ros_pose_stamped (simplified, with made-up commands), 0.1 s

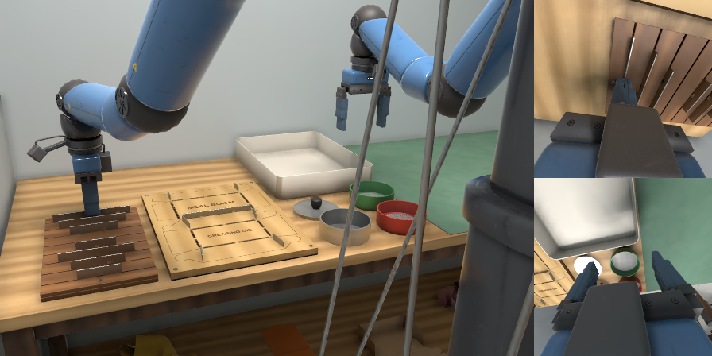R 613 -212 152, 0 0 -100, 0 -100 0, 94. L 605 398 20, 0 0 -100, -100 -2 0, 1. Base. Camera -406 377 446, 88 -31 -35, -33 -94 1
right_pose: {position: {x: 0.6125, y: -0.2115, z: 0.1521}, orientation: {x: -1.000, y: 0.001, z: 0.000, w: 0.000}}
right_gripper: {position: 0.0936}
left_pose: {position: {x: 0.6045, y: 0.3981, z: 0.0199}, orientation: {x: 0.716, y: -0.698, z: -0.001, w: 0.001}}
left_gripper: {position: 0.0011}
base: {forward: 0.0000, left: 0.0000, turn_left: 0.000}

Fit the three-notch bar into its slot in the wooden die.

right_pose: {position: {x: 0.6125, y: -0.2116, z: 0.1521}, orientation: {x: -1.000, y: 0.001, z: 0.000, w: 0.000}}
left_pose: {position: {x: 0.6048, y: 0.3982, z: 0.0295}, orientation: {x: 0.716, y: -0.699, z: -0.001, w: 0.001}}
left_gripper: {position: 0.0001}
base: {forward: -0.0001, left: -0.0001, turn_left: 0.000}
